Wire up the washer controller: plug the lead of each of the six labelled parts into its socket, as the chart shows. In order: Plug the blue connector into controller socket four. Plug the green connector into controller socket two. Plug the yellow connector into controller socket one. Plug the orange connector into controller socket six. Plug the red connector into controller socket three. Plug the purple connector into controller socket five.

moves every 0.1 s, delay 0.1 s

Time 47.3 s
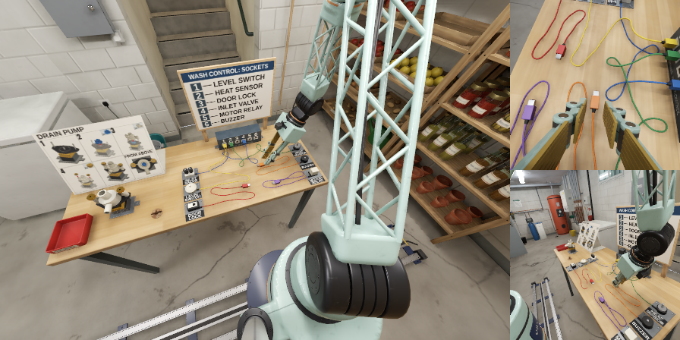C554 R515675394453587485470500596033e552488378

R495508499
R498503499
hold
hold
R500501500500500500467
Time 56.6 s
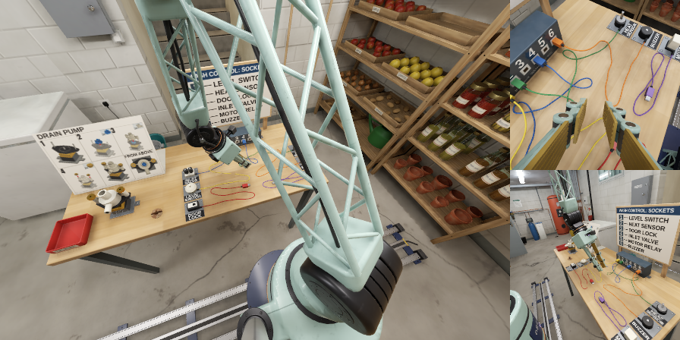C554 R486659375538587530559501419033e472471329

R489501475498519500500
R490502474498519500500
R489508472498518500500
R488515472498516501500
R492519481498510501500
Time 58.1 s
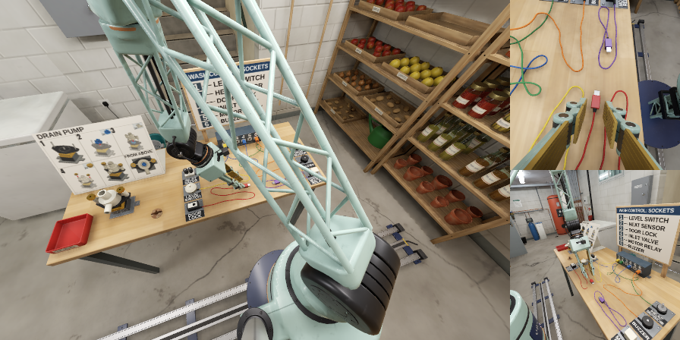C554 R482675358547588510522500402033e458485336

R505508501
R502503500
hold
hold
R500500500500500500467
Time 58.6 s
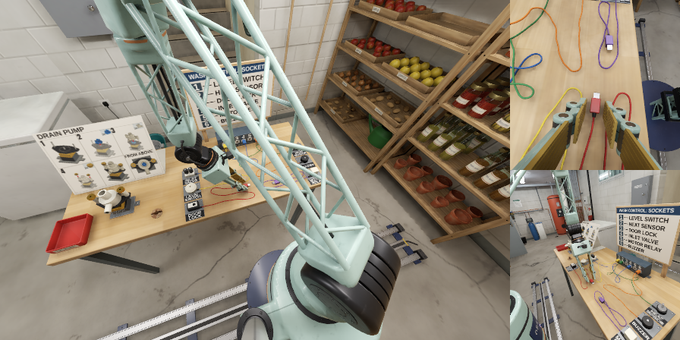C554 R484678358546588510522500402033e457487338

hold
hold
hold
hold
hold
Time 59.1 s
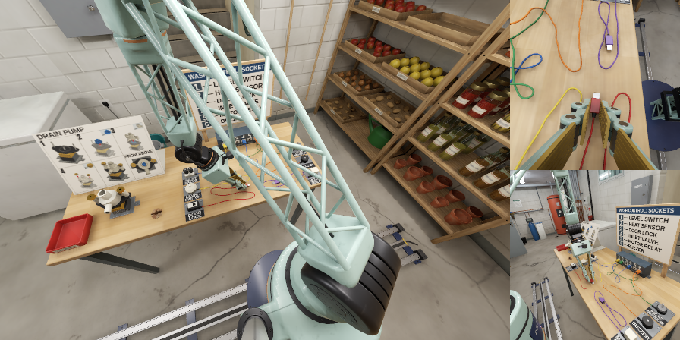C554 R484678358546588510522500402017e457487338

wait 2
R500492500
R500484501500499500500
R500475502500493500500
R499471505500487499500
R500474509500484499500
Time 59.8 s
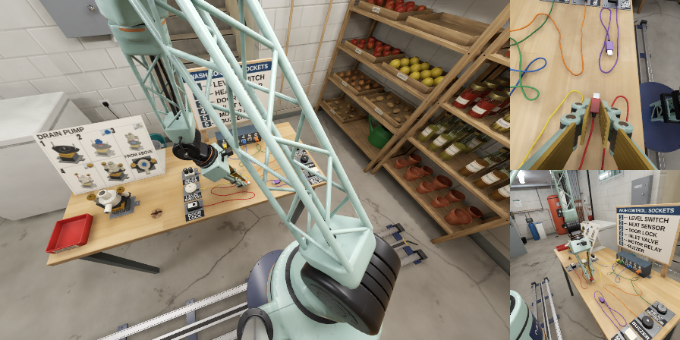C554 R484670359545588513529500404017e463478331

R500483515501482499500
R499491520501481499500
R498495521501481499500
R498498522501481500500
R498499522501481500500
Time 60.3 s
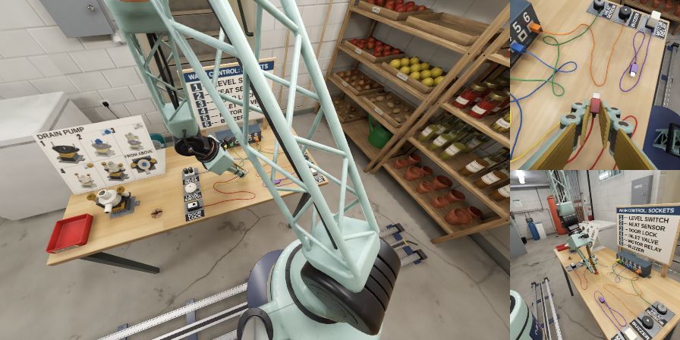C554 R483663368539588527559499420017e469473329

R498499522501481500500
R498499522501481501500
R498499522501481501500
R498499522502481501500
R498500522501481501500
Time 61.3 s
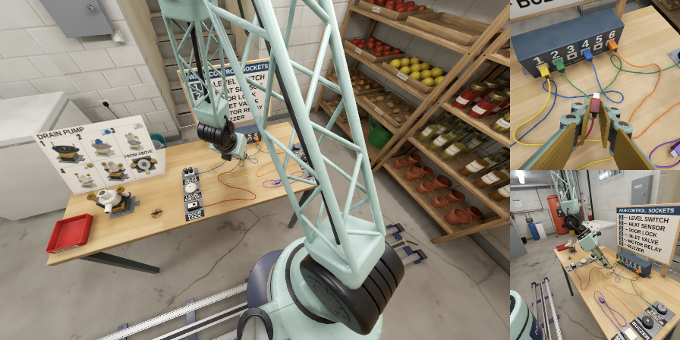C554 R482662391511588546598499478017e484471340

R498500522500481501500
R499499522500480501500
R499500523500480501500
R498502523501481502500
R496509527501484502500
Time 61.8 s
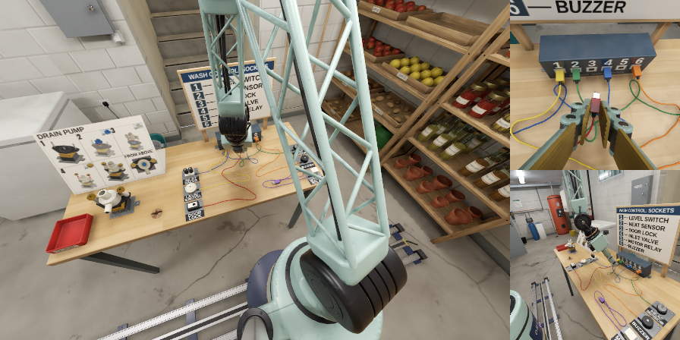C554 R481662403495588547599499514017e496472348

R495515529500487501500
R495517524500492501500
R497514514
R498508507
hold
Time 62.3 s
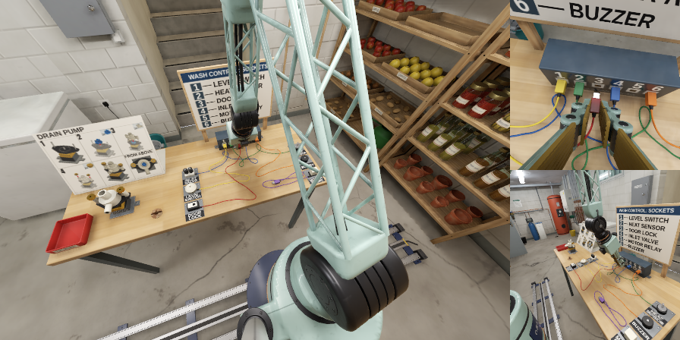C554 R479669415486588545595500530017e499479359

hold
R500500502500500499500
R499501504
R499500505500499499500
R498500506
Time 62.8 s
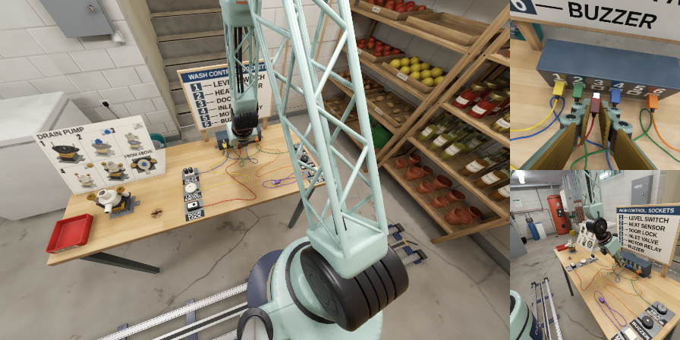C554 R479670416486588546595499530017e499479359

R498500507
R498500508
R498499509
R497499509
R496500511
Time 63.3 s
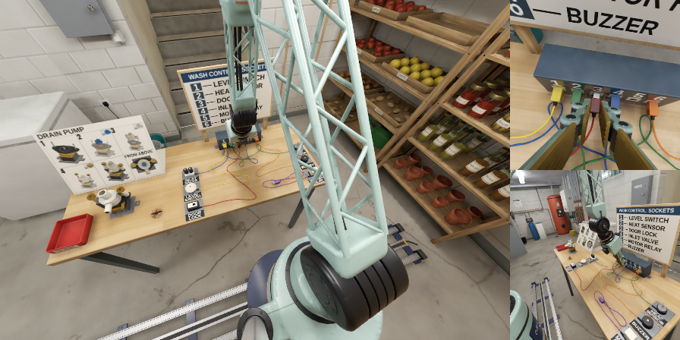C554 R478670420486588545595499531017e499480360

R496500510
R496500510
hold
R498500507
R498500506
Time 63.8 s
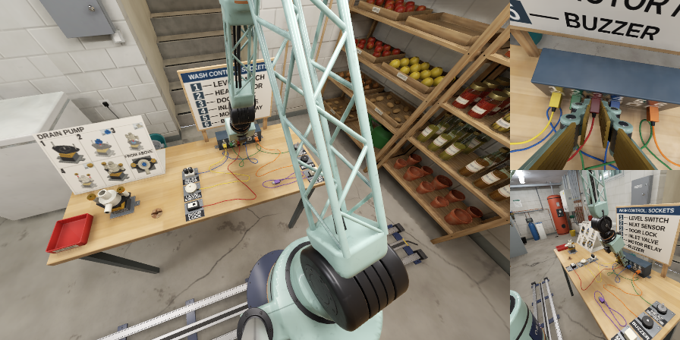C554 R477670422487589544595499530017e499480360

R499500502
R500500498
R501500497
hold
R501499498
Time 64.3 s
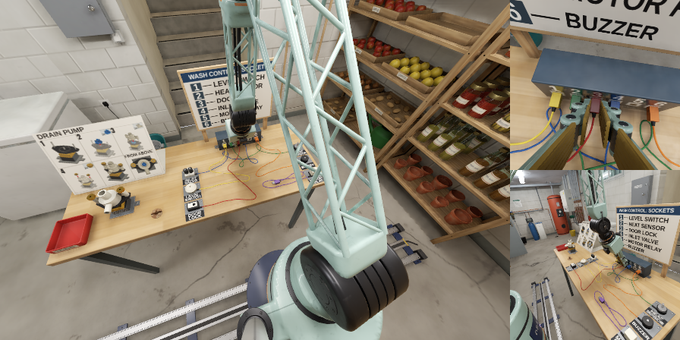C554 R477670421486587547595499530017e499480360

hold
hold
R500500499
R499500501500500500510
R499500501500500500509
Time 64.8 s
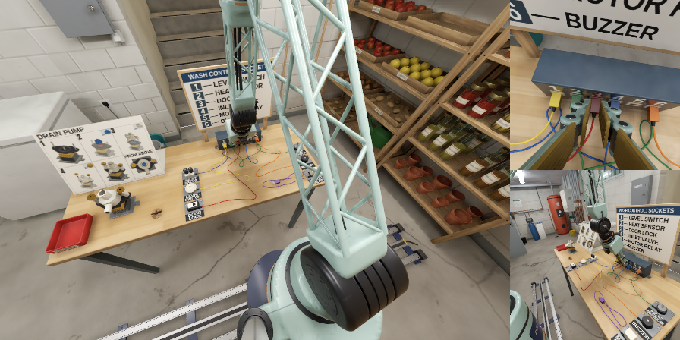C554 R477670421486588546595499530017e499480360

hold
hold
hold
hold
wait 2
R501494496
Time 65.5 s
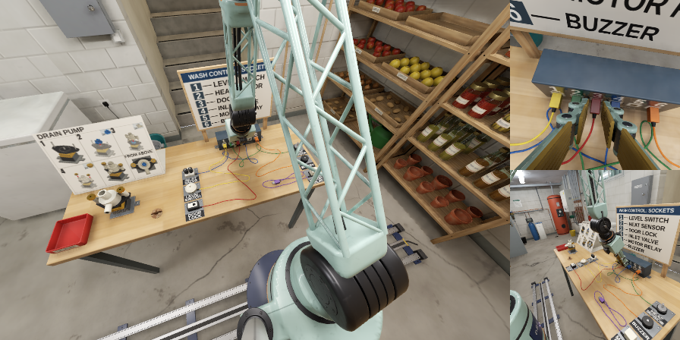C554 R477670421486588546595499531026e499480360

R504486491
R512478482500497500500
R520476476499493500503
R525483475499488500503
R526493477499484500505
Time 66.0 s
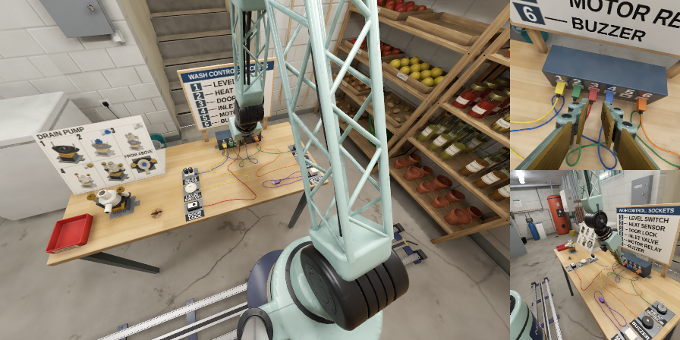C554 R484660412482587545592498540029e508471353

R525501479499482501500
R525500478499481501503
R525500479499481501500
R525501479498481500500
R525501478498481500500
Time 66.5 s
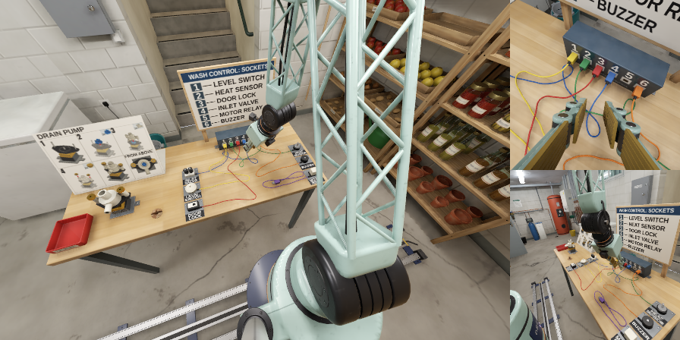C554 R498660400468587536573498568034e527469355

R525501479499480500500
R526501480499481501500
R525501479498481501500
R526501478498481500500
R526501479498481500500
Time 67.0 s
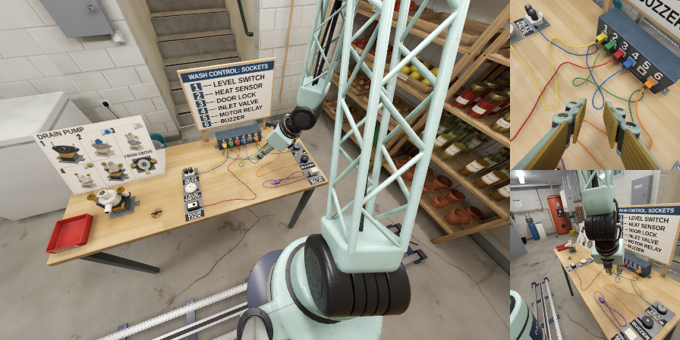C554 R511659389457587523544498590034e547468356

R526501479498480500500
R526501479498480499500
R525502480498481499500
R525502480498481499500
R526502479499481499500
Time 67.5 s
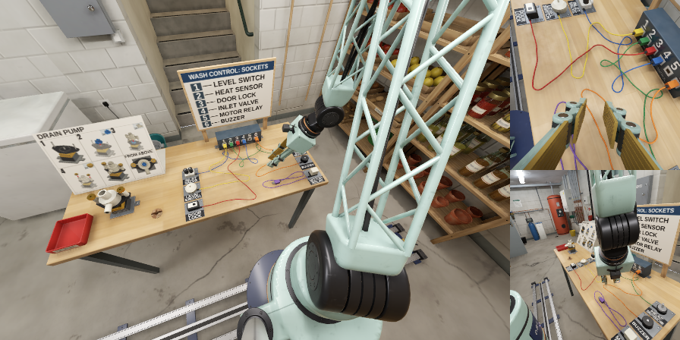C554 R524659378452588506510499599034e562469355

R526502479499481499500
R527508478498482499500
R527516478498485499500
R519519485498491499500
R509518493499496499500
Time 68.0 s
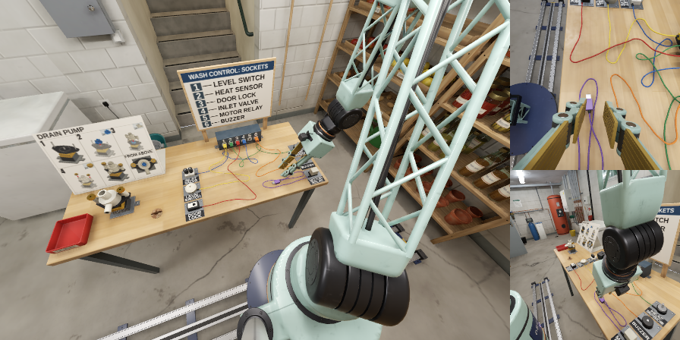C554 R537664367452587493483499599034e574473359

R501512498
R500505499
hold
hold
R498505501499497499500
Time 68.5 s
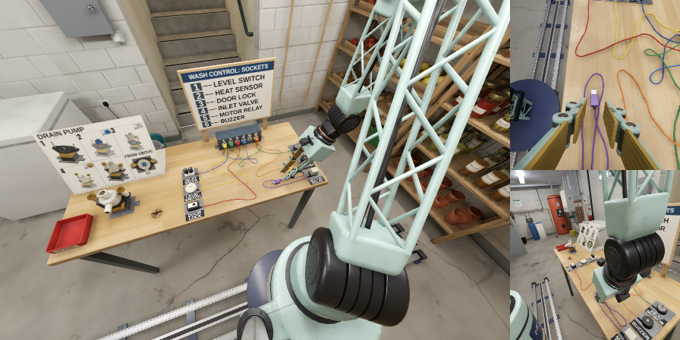C554 R538667367453588492482499598034e574476362

R495510501499493499500
R492514501500489499500
R492516499500488499500
R491517498500492499500
R492517498
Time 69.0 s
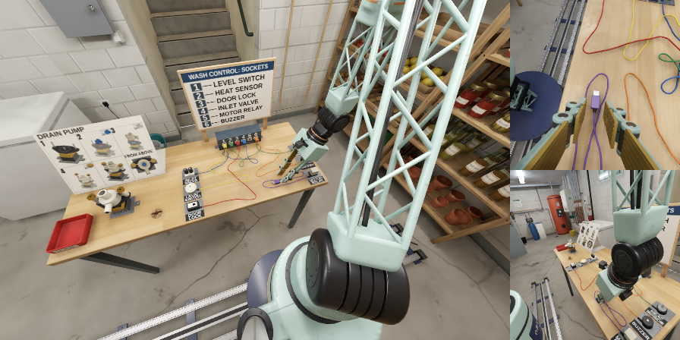C554 R534675366456588483466501594034e569482370

R494512497
R497506499
R499502499
hold
hold
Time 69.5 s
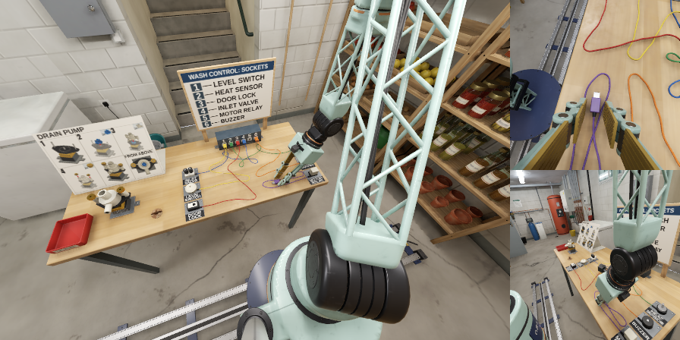C554 R533678366457589483465501594034e568485373

R499501500500500501466
hold
hold
hold
R500500500500500500500
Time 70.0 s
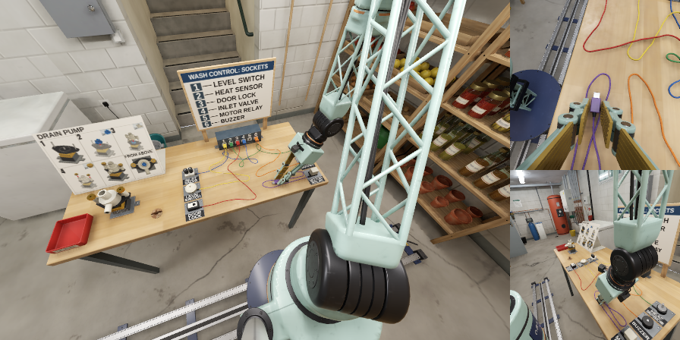C554 R532678366456588483465501594017e568486374

hold
hold
hold
R500493500
R500484501500501500500
R498473502500506500500
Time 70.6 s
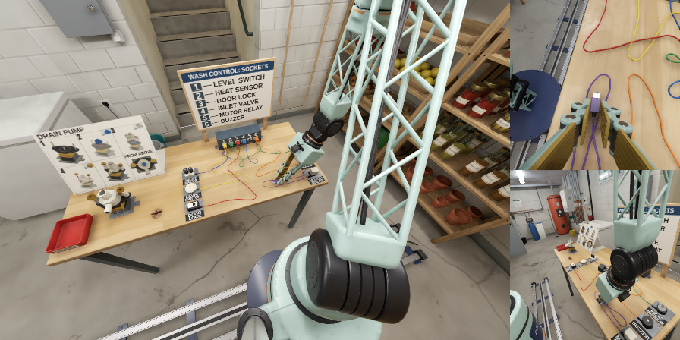C554 R532676366456588483466501594017e567483371

R496468506500512500500
R492473510500516501500
R489483515500517501500
R487492519500518501500
R486497520500519502500
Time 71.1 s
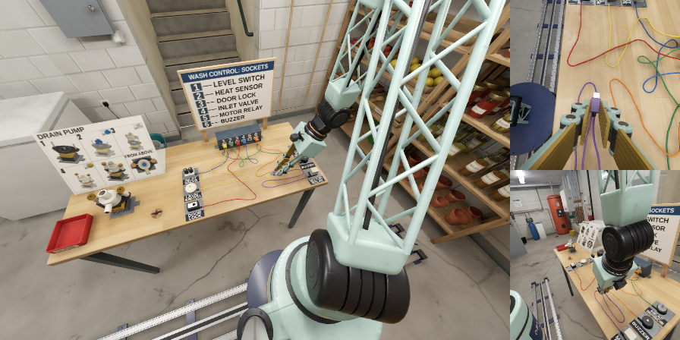C554 R529663371454589495490501600017e563471359

R486499521501519502500
R486499521501519501500
R486499521502519500500
R486499521502520500500
R486500521501520501500
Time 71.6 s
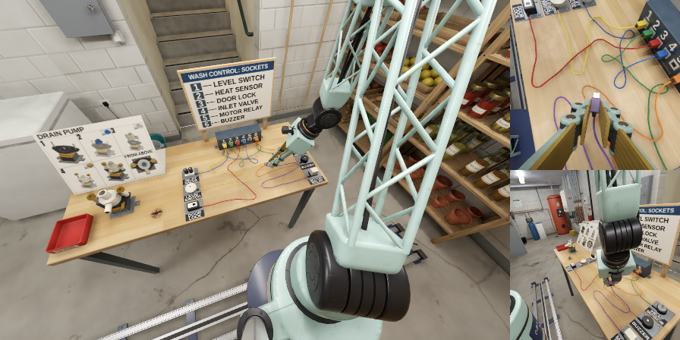C554 R521663382455589511525501597017e556471359

R486499520501519501500
R486500521501519500500
R486499520501519500500
R486499521502519500500
R486499521502519500500
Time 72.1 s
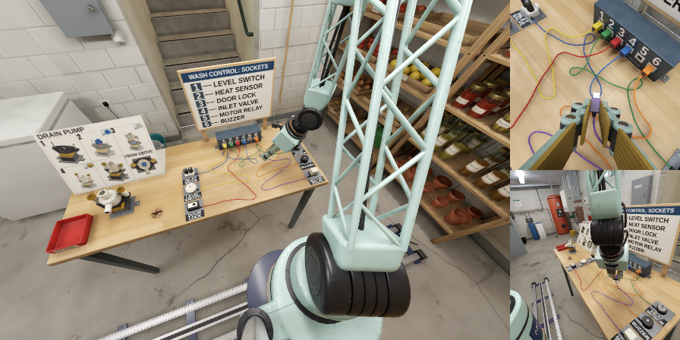C554 R514663393461588526558502582017e545471359

R486500521501519499500
R486500521501519499500
R486499521501519499500
R486499520501519499500
R485500520501519499500
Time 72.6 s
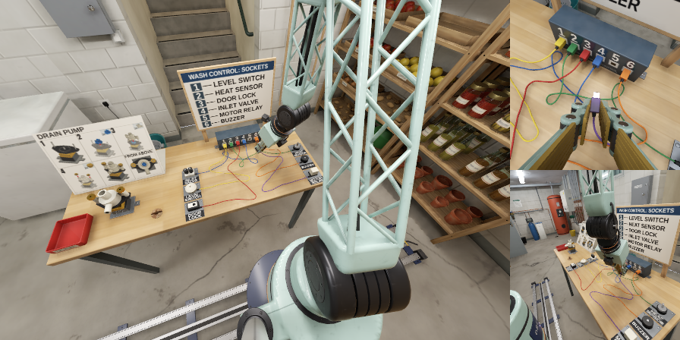C554 R506662405472588538582501557017e530471358

R485502522502519499500
R485509526502517499500
R485516528501513499500
R488518524501507499500
R493514514
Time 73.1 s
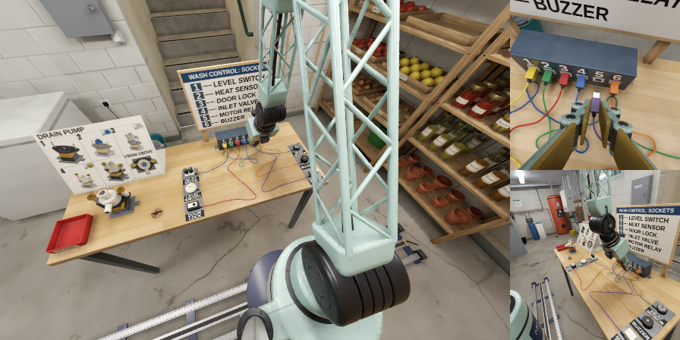C554 R498667418485588544595501531017e516477362

R498507506
hold
hold
R500501500
hold
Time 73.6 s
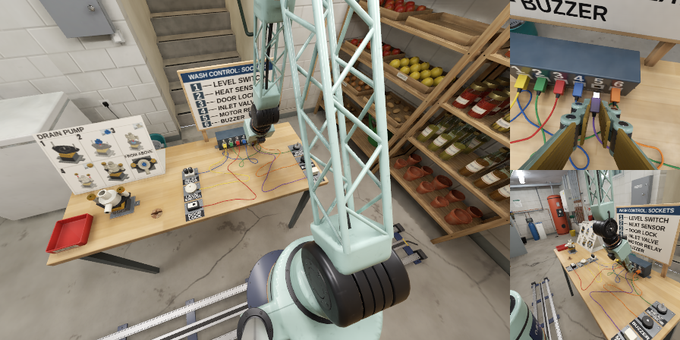C554 R497670420486588546595500530017e514479364

hold
R499500503499501500500
R498500505499502500500
R498500506
R498500506
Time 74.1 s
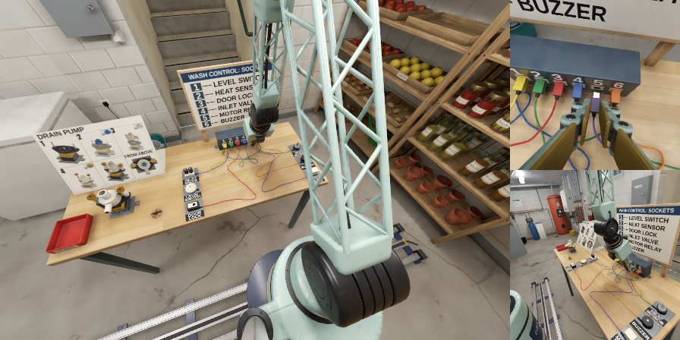C554 R497670422486588545596500529017e514479364

R498500507
R497500507
R497500508
R497500510
R497500511
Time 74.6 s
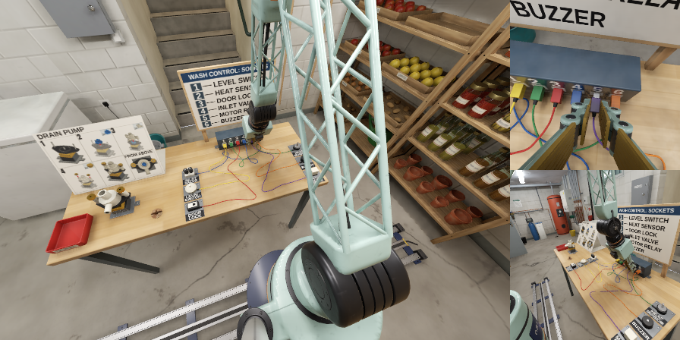C554 R496670425487589544596500529017e514479365

R497500511
R497500511
hold
hold
hold
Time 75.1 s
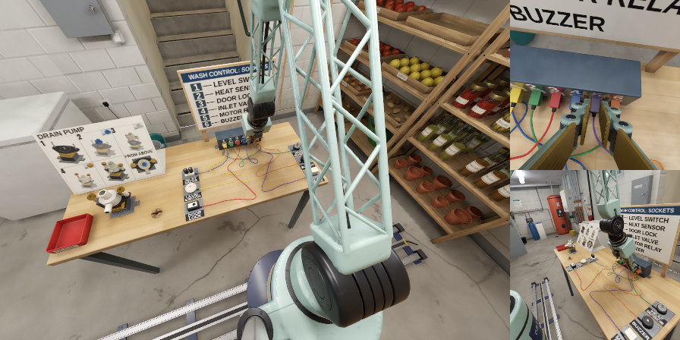C554 R495670427487589543596500529017e514480365

R499500503
R500500499
R500500498
hold
hold
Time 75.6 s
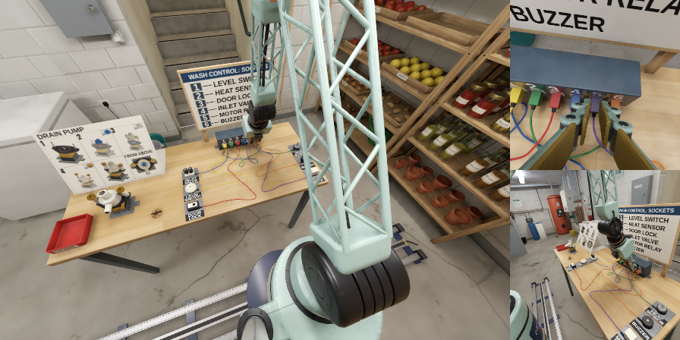C554 R495670427486588546596500529017e513480365

R500500500500500500500
R500501500501500500510
R499500501501500500509
R499500501
hold
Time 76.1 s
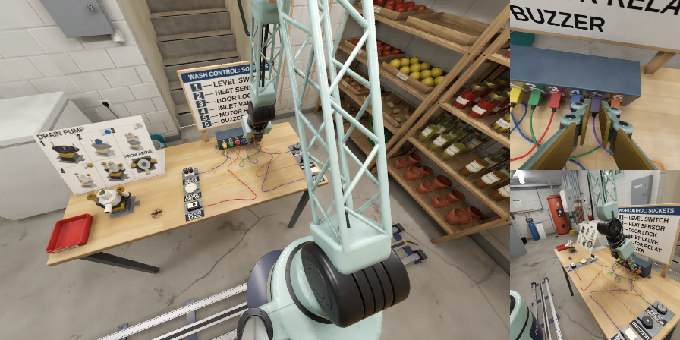C554 R495670427487588546596500528026e513480366

R500499499
R501494497
R502487494
R504476487
R506467480499500500533
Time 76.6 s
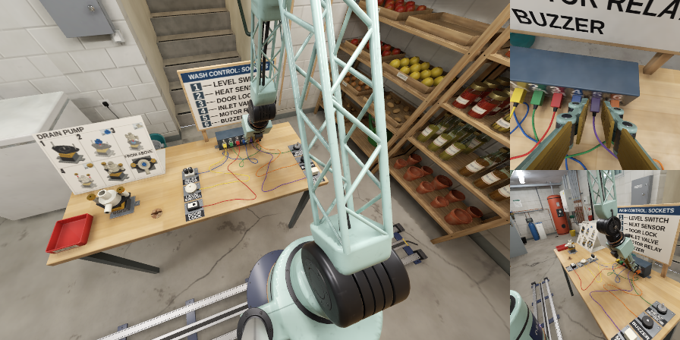C554 R496666425486588546596500528026e515475360

R508460474
R509459473500499500540
R509461473499499500540
R509465475499499500540
R506475481499499500540
